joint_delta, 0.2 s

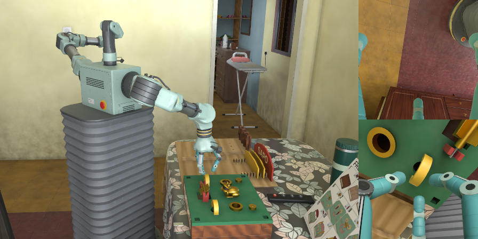R joints 73 135 -101 129 -118 71 19, 71 -568 140, 6 -6 -100, -72 69 -8, 37, tips 0 -29 147, 21 14 145, -21 14 145. L joints -5 115 6 103 -97 102 -107, 361 502 338, 0 0 -100, 0 -100 0, 142, tips 0 82 147, 71 -41 147, -71 -41 147. Torso joints 369. Base. Camera -886 -1298 737, 70 65 -30, 68 -73 1

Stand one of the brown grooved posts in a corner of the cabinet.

R504422575529491570623505t500500500i503501502m496501501 L498500501500500499500500 B500500500
